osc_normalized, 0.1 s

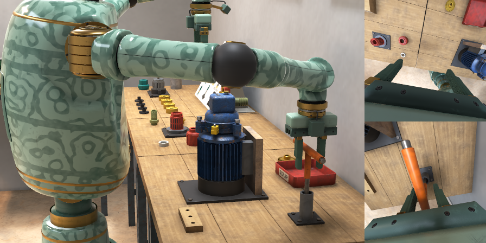R 566 -235 143, -1 0 -100, 100 0 -1, 40. L 408 325 344, 0 0 -100, -2 -100 0, 110. Base. Camera 56 -1556 582, 15 96 -23, 99 -15 -1

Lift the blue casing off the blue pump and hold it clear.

[0.000, 0.000, 0.000, 0.000, 0.000, 0.000, 0.27, 0.000, 0.000, 0.000, 0.000, 0.000, 0.000, -1.00, 0.000, 0.000, 0.000]
